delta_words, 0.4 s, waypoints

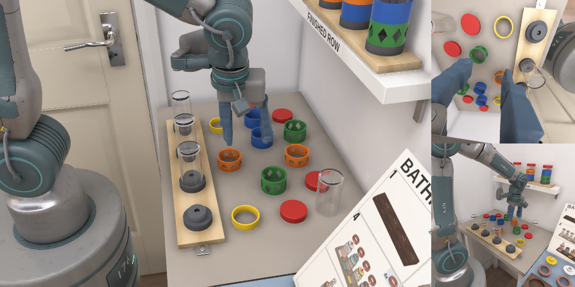R 8 483 677, 0 99 14, -100 -1 8, 58. Camera 639, -3 59 80, 100 5 0

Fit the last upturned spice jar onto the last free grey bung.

R right 159 down 24 near 38 tipaway 15 cw 19 tipright 3
